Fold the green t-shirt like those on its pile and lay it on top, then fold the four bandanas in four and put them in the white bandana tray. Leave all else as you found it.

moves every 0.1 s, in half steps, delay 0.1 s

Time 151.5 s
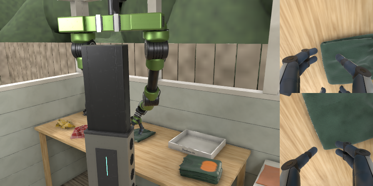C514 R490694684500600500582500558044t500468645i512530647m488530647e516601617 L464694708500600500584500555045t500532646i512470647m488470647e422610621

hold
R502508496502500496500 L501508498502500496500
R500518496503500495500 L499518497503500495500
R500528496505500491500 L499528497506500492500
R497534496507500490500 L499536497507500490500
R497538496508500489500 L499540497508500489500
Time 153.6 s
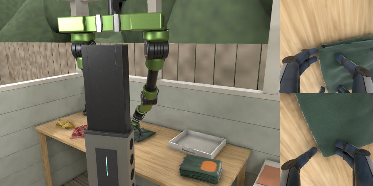C514 R490704684511599508580487558044t500468645i512530647m488530647e513600619 L465704708512599508582486555045t500532646i512470647m488470647e421610621

hold
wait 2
L499502497
R501504498 L499504497
R501506498 L499506497
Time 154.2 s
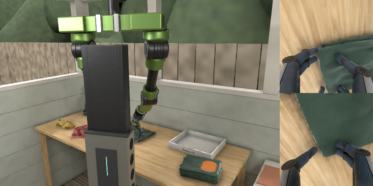C514 R490704684511599508580487558044t500468645i512530647m488530647e513600619 L465704708512599508582486555045t500532646i512470647m488470647e421610621

R501508498 L501508498
R501508498 L502508501
R501508498 L503508499
R501508498 L501508498
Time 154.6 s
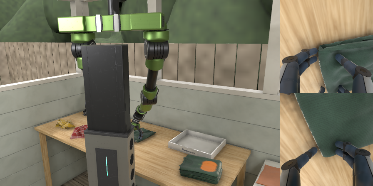C514 R490705684511599508580487558044t500468645i512530647m488530647e513600620 L465706708511599508582486555045t500532646i512470647m488470647e421610622

R501508498m500500499 L501508498
R500508500 L501508498
L500508500
R500506500
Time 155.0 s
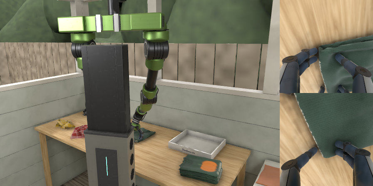C514 R490707684511599508580487558044t500468645i512530647m488530646e512599621 L465707708512599508582486555045t500531646i512470647m488470647e422610623

R501504498m500501500
hold
Ri500501500
Rm500500501
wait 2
Rt500505500i500495500m500495500 Lt500495500i500505500m500505500
hold
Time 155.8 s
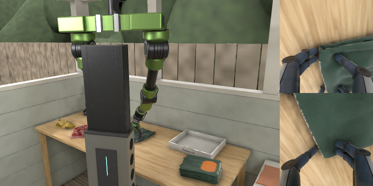C514 R490707684511599508581487558043t500469645i512530647m488530647e512599622 L465707708511599508582486555043t500531646i512470647m488470647e422610623

Rt500505500i500495500m500495500 Lt500495500i500505500m500505500
Rt500505500i500495500m500495500 Lt500495500i500505500m500505500
Rt500505500i500495500m500495500 Lt500495500i500505500m500505500
R500504496t500505500i500495500m500495500 Lt500495500i500505500m500505500
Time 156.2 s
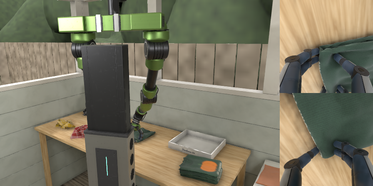C514 R490707684511599508581486558033t500475645i512526647m488526647e512599622 L465707708512599508582486555034t500527646i512476647m488476647e422610623

Rt500505500i500495500m500495500 Lt500494500i500505500m500505500
Rt500505500i500494500m500494500 L500506496t500494500i500505500m500505500
R500506496t500505500m500494500 Lt500494500i500505500m500505500
R500506496500500500500t500505500i500494500m500494500 Lt500499499i500505500m500505500
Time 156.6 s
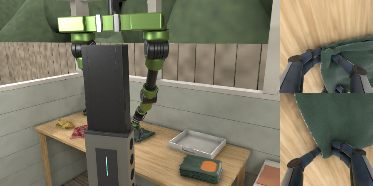C514 R490707685511599508581486558024t500481646i512522647m488521647e512599622 L466707708512599508582486555025t500523646i512481647m488481647e422610623

Rt500505500i500494500m500494500 Li500506500m500505500
R498504495t500505500i500494500m500493500 L497506496i500506500m500506500
Rt500506500i500496499m500493499 Li500506500m500506500
Rt500506500i500498499m500492499 Lt500500501i500506499m500506499
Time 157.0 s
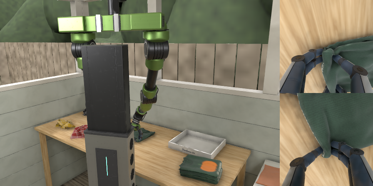C514 R490707685511599509581486558017t500485646i512520648m488518648e512599622 L465707708512599508582485555021t500524645i512486647m488486647e422610623

Rt500507499m500497499 Li500507499m500506499
Rt500508499m500497499 L499506497i500506499m500506499
Rt500507497i500494498m500492497 Li500506500m500505500
Rt500514493i500487496m500485495 Lt500499499i500505500m500505500
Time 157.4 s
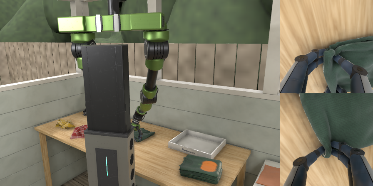C514 R490707684511599509580486558011t500490646i512520647m488517648e512599621 L465707708512599508582485555016t500525646i512492647m488492647e422610623

Rt500521488i500480493m500478492 Li500506500m500506500
Rt500521488i500481493m500479491 Li500507499m500507499
Rt500519489 L499504497t500496499i500504498m500504498
Lt500486496i500510495m500510495
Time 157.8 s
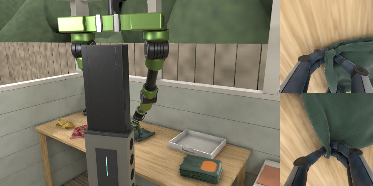C514 R490707685511599509580486558003t500493644i512514645m488514647e512599622 L465707708512599508582485555012t500525645i512496648m488496648e422610623

Lt500477492i500516491m500515491
Lt500476490i500517490m500517490
L499506497t500478491
Li500515491m500516491
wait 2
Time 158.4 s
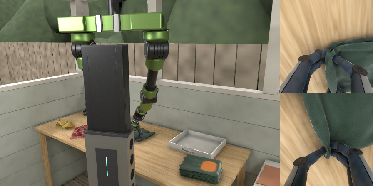C514 R490707685511599508580486558003t500494644i512514645m488514646e512599622 L466707708512599508582485555006t500521644i512499645m488497646e422610623

hold
hold
L499506497
hold
hold
hold
hold
R500506496
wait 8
R504490497 L501492498
R505476498 L503480499
R506464501 L504468502
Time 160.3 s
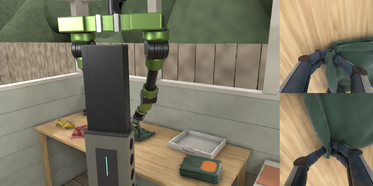C514 R490706685511599508580486558003t500494644i512514645m488514646e512599621 L466707708512599508582486555006t500521644i512499645m488497646e422610623

R505456503 L504460502
R504454500 L504456502
R504450502 L504454500
R504450500 L504452502
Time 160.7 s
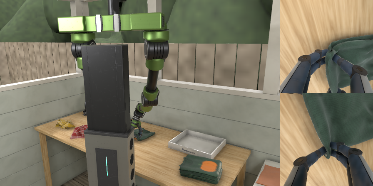C514 R491699685511599508580486558003t500494644i512514645m488513646e514602615 L466700709512599508582486555005t500521644i512499645m488498646e421610620

R504446502 L504450502
R503446499 L502446501
R500442500500502500500 L503444499
R499438497 L501440498500502500500
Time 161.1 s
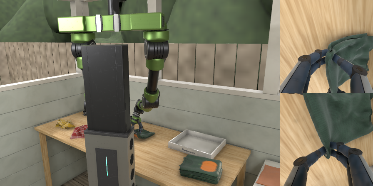C514 R491691686511599508580486558003t500494644i512514645m488513646e515604612 L467693709511599508582486555005t500521644i512499645m488498646e420611618

R497436496500504500500 L501438498500504500500
R496430495500506500500 L498436499
R493428492 L496432498500506500500
R490424488500508500500 L496428495500506500500
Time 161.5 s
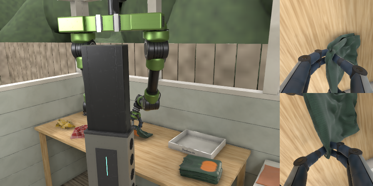C514 R491681685511599508582486556003t500494644i512514645m488513646e515605608 L467683709512599508583486554005t500521644i512499645m488498646e419611615

R489422487500508500500 L495424493500508500500
R486422484500508500500 L493424492500508500500
R483422482500508500500 L491424491500508500500
R481426481498508499500 L490426490500508500500
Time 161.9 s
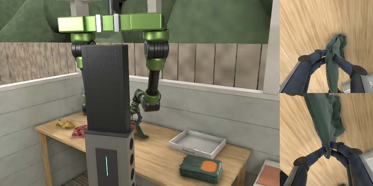C514 R489669684511599508584486553003t500494644i512514645m488513646e516607605 L466671708512599508585486550005t500521644i512499645m488498646e419611613

R478430477498508499500 L490426490500508500500
R473434474498510499500 L487430486500508500500
R469438470500510500500 L482434483500510500500
R460440465500510500500 L475438475499510502500
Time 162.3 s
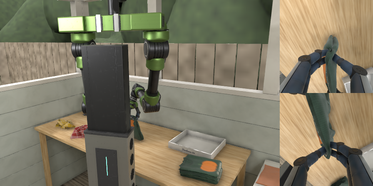C514 R485656680512599507586486548003t500494644i512514645m488513646e515608602 L464659707512599507588486546005t500521644i512499645m488498646e418612612

R454444460500510500500 L467442469499510502500
R449448455500508500500 L461444463500510500500
R447454451500508500500 L455448460500508500500
R447458451500508500500 L452452459500508500500
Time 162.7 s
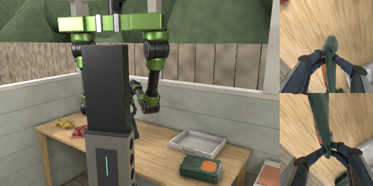C514 R479649675512599506588486545003t500494644i512514645m488513646e514608599 L459651703513599507590486542005t500520644i512499645m488498646e417612609

R446462453500508500500 L451458456498508499500
R447468454500508500500 L453464457498508499500
R451472456500508500500 L456470459499508502500
R454476460499508502500 L457474461499508502500
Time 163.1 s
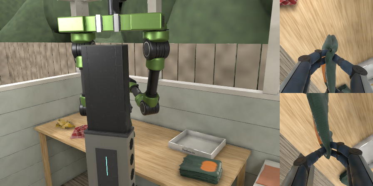C514 R469642667513599506590486540003t500494644i512514645m488513646e512609596 L451644696513599506591486538005t500520644i512499645m488498646e415612603

R455478460499506502500 L461476463499508502500
R456480463499506502500 L460478465500508500500
R456482463500506500500 L461480466
R457484466500506500500 L461484468500506500500
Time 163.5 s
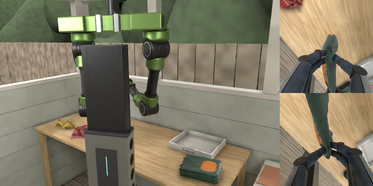C514 R462639661513599505592486537003t500494644i512514645m488513646e511609594 L444640690513599505593486534005t500520644i512499645m488498646e415612599

R459488467500506500500 L462486469
R461488468 L464486470500506500500
R462490469499504502500 L464490470499506502500
R462492469499504502500 L466490471
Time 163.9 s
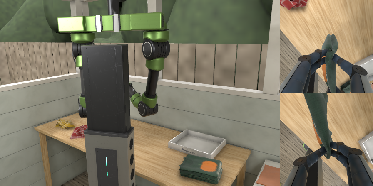C514 R457637657513599505593486535003t500494644i512514645m488513646e510609593 L439638686513599505594486532005t500520644i512499645m488498646e416611596

R464494470500504500500 L468492471500506500500
R474496477500504500500 L477494479
L487498486
hold
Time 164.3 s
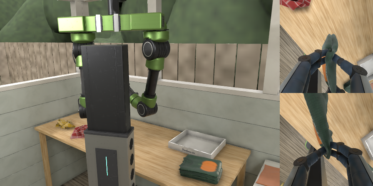C514 R451636653513599504593486533003t500494644i512514645m488513646e509609592 L434637682514599505594486529005t500520644i512499645m488498646e417611593

hold
hold
hold
hold
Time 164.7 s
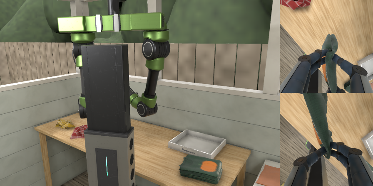C514 R451636653513599504593486533003t500494644i512514645m488513646e509609592 L434637682513599505595486529005t500520644i512499645m488498646e417611593

hold
hold
hold
hold
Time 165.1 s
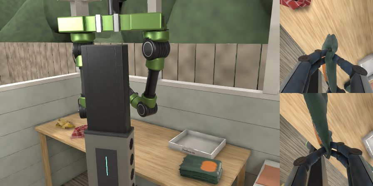C514 R451636653513599504593486533003t500494644i512514645m488513646e509609592 L434637682513599505595486529005t500520644i512499645m488498646e417611593

hold
hold
hold
hold
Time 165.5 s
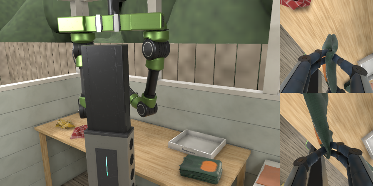C514 R451636653513599504593486533003t500494644i512514645m488513646e509609592 L434637682513599505595486529005t500520644i512499645m488498646e417611593

hold
hold
hold
hold
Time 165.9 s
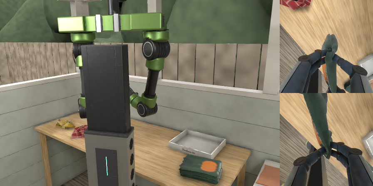C514 R451636653513599504593486533003t500494644i512514645m488513646e509609592 L434637682513599505595486529005t500520644i512499645m488498646e417611593

B500499499
B499497493
B498493483
B496488473
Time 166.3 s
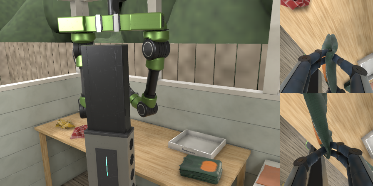C514 R454636653513599504594486531003t500494644i512514645m488513646e510609590 L437637682514599504595486527005t500520644i512499645m488498646e418611593

B494483463
B493480454
B492476445
B490473438
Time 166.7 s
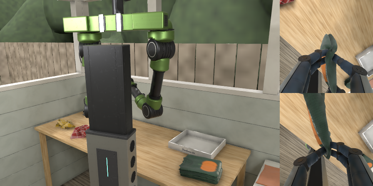C514 R471636648514599502597486519003t500494644i512514645m488513646e520609579 L459637679514599503598486515005t500520644i512499645m488498646e428611594

B489470431
B488468426
B488466421
B487465418
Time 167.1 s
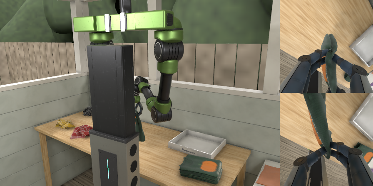C514 R495636638514599500599486501002t500494644i512514645m488513646e528609565 L488637672514599500599486497005t500520644i512499645m488498646e441611593

L497500496500500500500 B486464415
B486464415
L497500496 B486464416
B487465418
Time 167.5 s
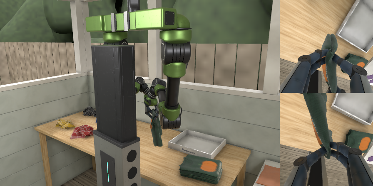C514 R523636618513599496596486477002t500494644i512514645m488513646e538609539 L524637652514599496595486473005t500520644i512499645m488498646e459611588

B487466421
B488468425
B489470430
L498500499 B490473437
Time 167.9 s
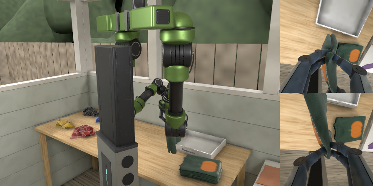C514 R544636595512599494589486456002t500494644i512514645m488513646e540609514 L553637627512599493587486453004t500520644i512499645m488498646e475611579

Li500515492 B491476445
B493480454
B495484463
B496488472
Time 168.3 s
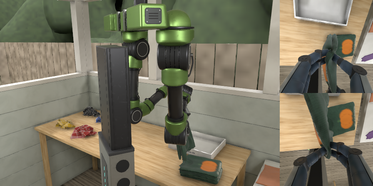C514 R554636576511599492581487443002t500494644i512514645m488513646e539609495 L568636607511599492579486440004t500520644i512499645m488498646e485611570

B498492482
hold
hold
hold
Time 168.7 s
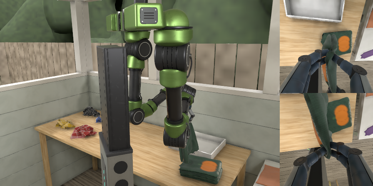C514 R557636570511599492578487439002t500494644i512514645m488513646e537609489 L572636601511599491576486437004t500520644i512499645m488498646e488611567

hold
hold
hold
hold
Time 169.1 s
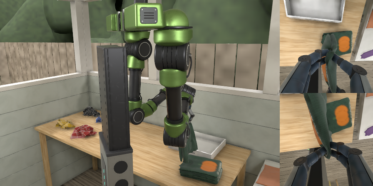C514 R557636571511599491579486440002t500494644i512514645m488513646e538609489 L572637601511599491576486437004t500520644i512499645m488498646e488611567

hold
hold
hold
hold
